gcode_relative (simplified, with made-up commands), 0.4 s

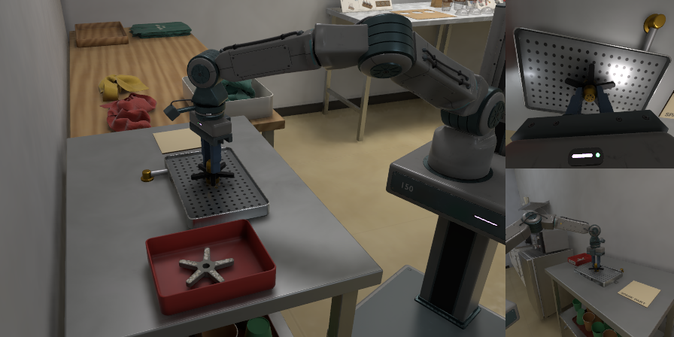R 580 -343 66, 1 0 -100, -14 -99 0, 26. Camera 1133 405 561, -59 -65 -48, -74 67 0

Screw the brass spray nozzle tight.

G91 G1 X0.2 Y0.1 Z-0.2 A0.0 B-0.2 C-30.6 S13.8
